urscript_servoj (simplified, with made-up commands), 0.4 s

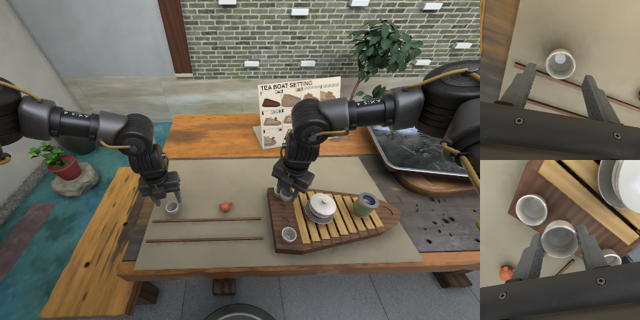R joints 99 19 -113 105 -68 3 32, 493 -143 123, 0 0 -100, -60 -80 0, 43. L joints 100 33 -124 110 -60 -2 -3, 480 258 83, 0 0 -100, 23 -97 0, 60. Torso joints 742. Base. Head 1 46. Camera 130 2 658, 69 2 -72, 3 -100 0
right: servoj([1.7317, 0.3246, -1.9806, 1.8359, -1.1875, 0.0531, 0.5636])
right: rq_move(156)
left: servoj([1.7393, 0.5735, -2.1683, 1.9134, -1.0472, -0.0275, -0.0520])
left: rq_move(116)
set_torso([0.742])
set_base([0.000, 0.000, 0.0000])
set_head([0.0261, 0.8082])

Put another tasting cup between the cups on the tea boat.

right: servoj([1.7130, 0.3077, -1.9857, 1.8528, -1.1766, 0.0334, 0.5964])
right: rq_move(170)
left: servoj([1.7347, 0.5737, -2.1696, 1.9104, -1.0442, -0.0310, -0.0549])
set_torso([0.744])
set_base([0.000, 0.000, 0.0001])
set_head([0.0247, 0.8082])
